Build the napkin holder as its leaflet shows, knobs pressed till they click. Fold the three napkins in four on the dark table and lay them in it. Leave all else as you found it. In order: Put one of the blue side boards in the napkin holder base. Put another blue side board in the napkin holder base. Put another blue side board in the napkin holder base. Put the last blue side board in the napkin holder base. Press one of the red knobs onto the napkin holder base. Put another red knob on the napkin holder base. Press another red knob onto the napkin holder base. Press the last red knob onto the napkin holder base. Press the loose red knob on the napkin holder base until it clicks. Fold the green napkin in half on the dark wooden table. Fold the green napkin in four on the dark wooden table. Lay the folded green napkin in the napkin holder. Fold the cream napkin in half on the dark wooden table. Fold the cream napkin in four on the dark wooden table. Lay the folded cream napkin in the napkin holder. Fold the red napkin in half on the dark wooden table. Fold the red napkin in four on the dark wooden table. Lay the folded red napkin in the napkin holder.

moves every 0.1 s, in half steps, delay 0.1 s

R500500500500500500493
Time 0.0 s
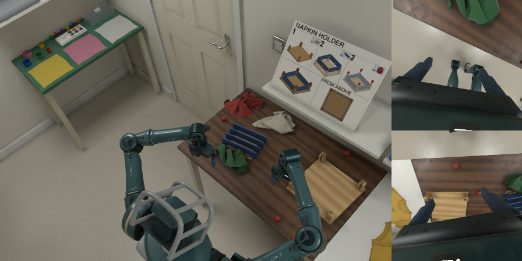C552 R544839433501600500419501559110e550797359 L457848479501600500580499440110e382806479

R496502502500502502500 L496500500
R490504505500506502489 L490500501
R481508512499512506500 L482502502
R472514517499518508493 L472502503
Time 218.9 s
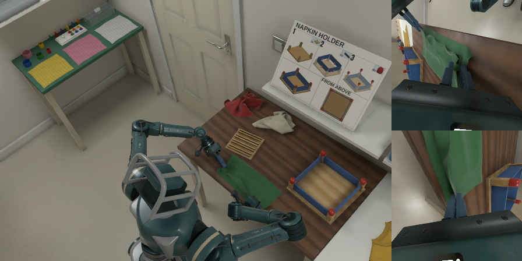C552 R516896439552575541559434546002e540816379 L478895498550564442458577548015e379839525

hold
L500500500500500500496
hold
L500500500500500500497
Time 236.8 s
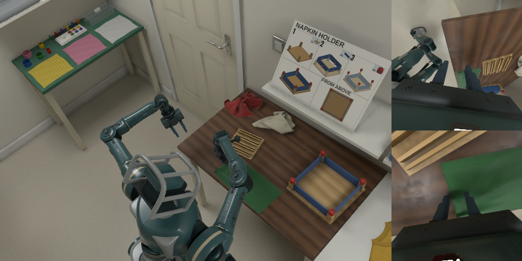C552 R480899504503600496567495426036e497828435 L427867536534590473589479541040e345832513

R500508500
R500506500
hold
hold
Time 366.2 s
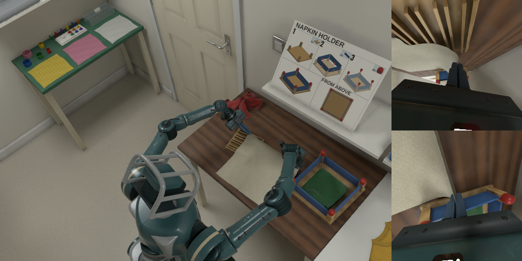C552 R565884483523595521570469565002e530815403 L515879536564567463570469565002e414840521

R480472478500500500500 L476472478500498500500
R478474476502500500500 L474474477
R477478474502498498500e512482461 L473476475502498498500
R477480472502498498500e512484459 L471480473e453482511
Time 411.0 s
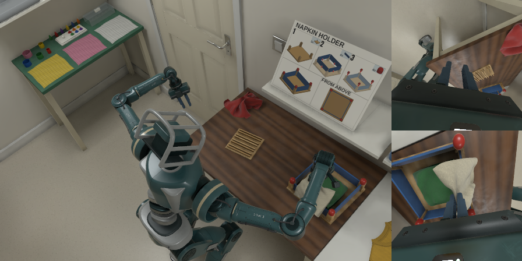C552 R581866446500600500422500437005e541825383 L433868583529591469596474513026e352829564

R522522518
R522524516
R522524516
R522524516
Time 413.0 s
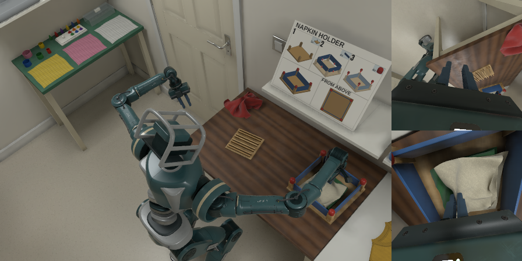C552 R601886462500600501422500437005e548830407 L433868583529591469596474513026e352829564

R504500502
R502500502
hold
hold
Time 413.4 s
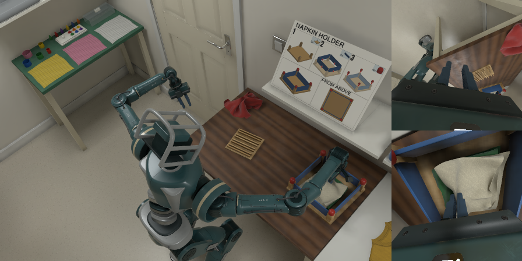C552 R601886462500600501422500437005e548830409 L433868583529591469596474513026e352829564

hold
R502502502
R506504503498500500504
R509506507
R509506507498500500510
R509504507
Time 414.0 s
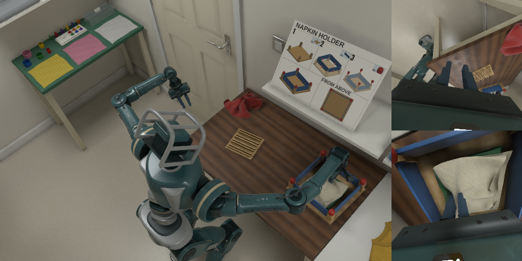C552 R602887463500600500422500437008e548830411 L433868583529591469596474513026e352829564

R509502507500500500512
R509502507
R509502507500500500512
R509500507
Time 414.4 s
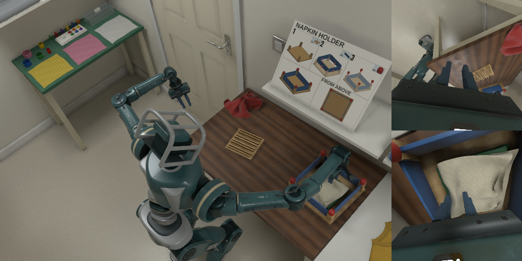C552 R604888465500600500422500437028e548831415 L433868583529591469596474513026e352829564

R509500507500500500503
R509500505
R506500503
R502496502
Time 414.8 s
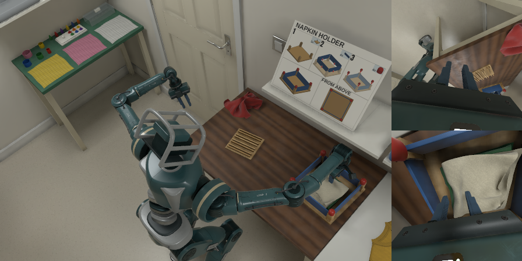C552 R606888466500600500422499437040e548831419 L433868583529591469596474513026e352829564

R500490500
R498478498
R496468496
R493468495
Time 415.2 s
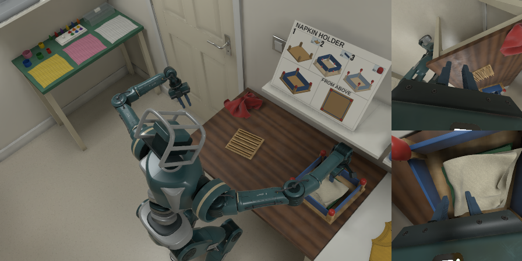C552 R606886466500600499422499437040e548830419 L433868583529591469596474513026e352829564

R494472497
R498484498
R500492500
hold
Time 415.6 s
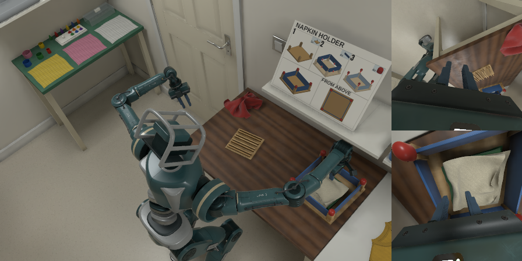C552 R605880465500600500422500437040e548827417 L433868583529591469596474513026e352829564

hold
hold
R496498496 L502500502
R489496491 L504502502502502500500
R480494484 L506502503504504498500
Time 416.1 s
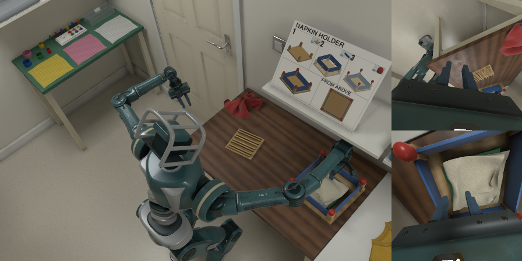C552 R605879465500600499422499437040e548827416 L433868583529591469596474513026e352829564

R474492480 L509502505506506497500
R465486473 L513504509506506497500
R459484468502498500500 L515506511508508497500
R457482468502494500500 L515504511508508497500
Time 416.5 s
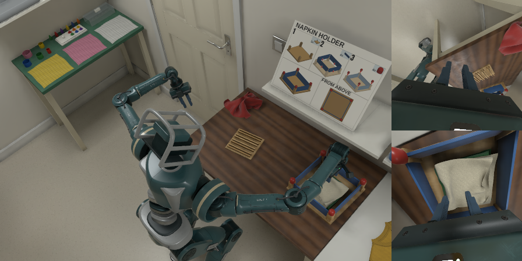C552 R600878461500600499422500437040e547827406 L435868584529591471596472509026e354829565

R455482470500490500500 L517504510508508497500
R457482474500482502500 L517506512510508497500
R460482478500476502500 L517506512510508497500
R462482484500470502500 L517504510508508497500
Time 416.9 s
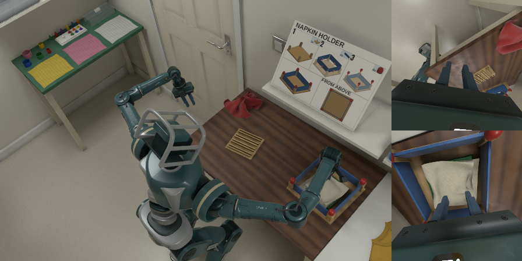C552 R591874455501600500426501433040e545826393 L438869586529592474595470502026e356829567

R465482487500466500500 L517506510508510497500
R465482487500466500500 L517506512510510495500
R464482485498466502500 L517504512510508495500
R465482487500464502500 L517504510510508497500
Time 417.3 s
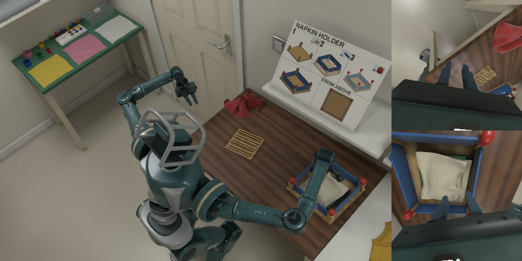C552 R582870451501600500446501416040e543826386 L443871589530593479594468493026e359829568

R465482487500464500500 L517506510508508497500
R463482490500464500500 L517506510508508497500
R465484491500464500500 L517504512510508497500
R467486495502464498500 L517504512510510497500
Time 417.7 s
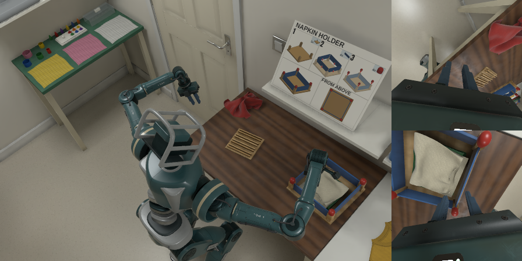C552 R574866448501600500470501405040e541825381 L446872592531593483593466485026e362829569

R468486499502464498500 L517506510508510495500
R468486505504464496500 L517506512508508495500
R471488509503464494500 L517506512510508497500
R473488513505462491500 L517504510510508497500
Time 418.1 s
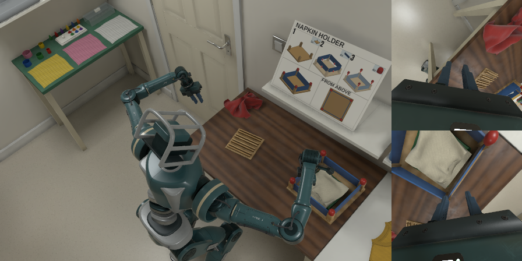C552 R567863448503600502497502400040e539826378 L450873594533593486591465477026e364829570

R474490517505462491500 L517504510508508497500
R472490517505462491500 L517506510508508497500
R472490519505462493500 L517506510510510497500
R474490519505464493500e495492494 L517504510510510497500
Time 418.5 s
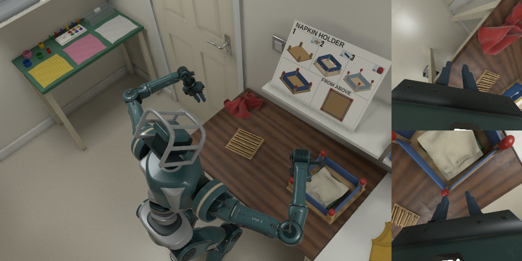C552 R561861451508599507525505403040e538826376 L454874596534594490588465469026e367830571

R474490517505464491500 L517504512510508495500
R472488517507462491500 L517504512508508495500
R472490517505462491500 L517504510508508497500
R472492517505462491500 L519506510508508497500
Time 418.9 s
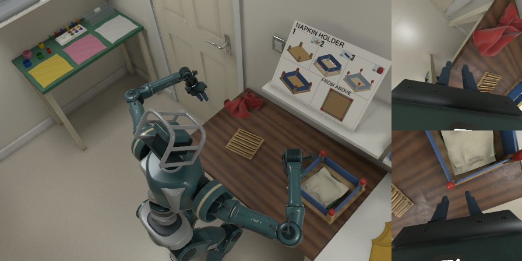C552 R555858455512598514551506414040e537825375 L458875599536593494585464461026e369831572

R472490519505462491500 L517506512510508497500
R472488517505464493500 L517506510508508497500e510496501
R472488519507462493500 L517506510508508497500e512492503
R472490517507462491500 L519506510506508497500e515498505
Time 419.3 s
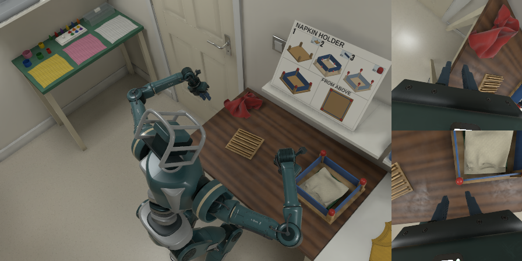C552 R549856458513597521573505432040e537824374 L461876601538592498581465454026e372831573

R472490517505464491500 L517506510506508497500
R470490519507464491500 L517510508504506498500
R470490523509464493500 L517510508504506500500
R470490525514466495500 L517510508502506500500
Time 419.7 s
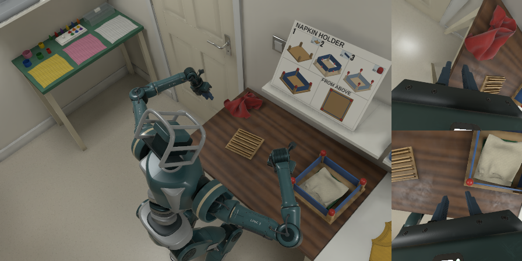C552 R543854462512595529589502455040e536824374 L465878603540592499578466448026e375831573

R473490529516466498500 L517510508502504500500
R471490533520468500500 L517510508502504500500
R472490537524470502500 L517510508502506500500
R472488539526472501500 L517510506502506498500
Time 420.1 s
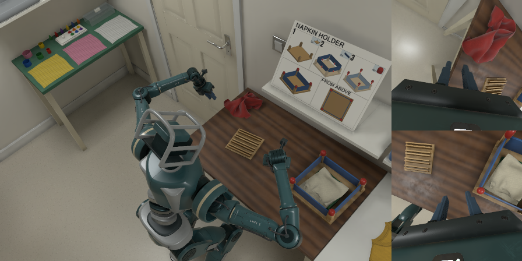C552 R537852468505590542598504480040e536825373 L469880605540592499576467444026e379831574

R472488541526472503500 L517510508502504498500
R470488539526470503500 L517510508502504500500
R472488539526470503500 L517512508502506500500
R470488539526472503500 L515510507502506500500
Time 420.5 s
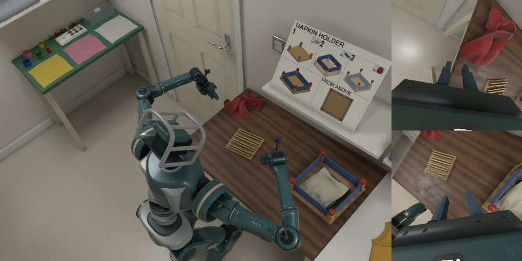C552 R531850476495582557600507499040e536826372 L472882607540591499574467441026e383832575

R470488539526472503500 L517510508502504500500
R470488537526472503500 L517510508502504500500
R471488535526472503500 L517510508502506500500
R469486535526470503500 L517510508502506500500
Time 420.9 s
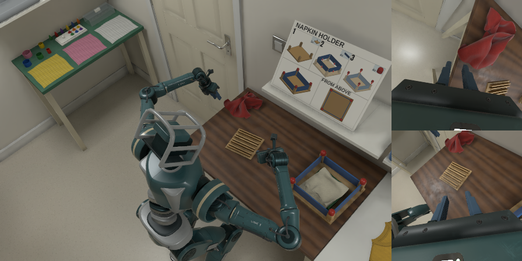C552 R524847485477568570597507525040e536828373 L476884608540591498571467438026e387834575

R469488535524472504500 L517510506502504498500
R475490531522476504500e510504519 L517510506504504498500
R478490524520480502500e508504517 L517510508504504500500
R484492518516484500500e508506515 L517510508502506500500
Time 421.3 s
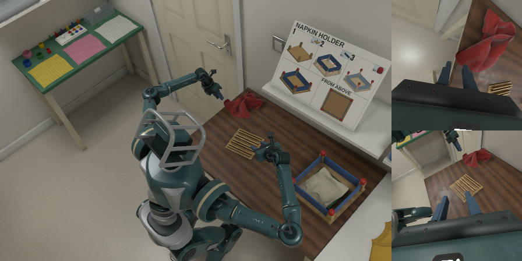C552 R517844492461554574589503545040e539830377 L480886610541591498568468435026e391835575

R487496513510488501500e505504512 L515512509502506500500
L515508509
R496498502502498500500 L513508507502504500500
L511506505
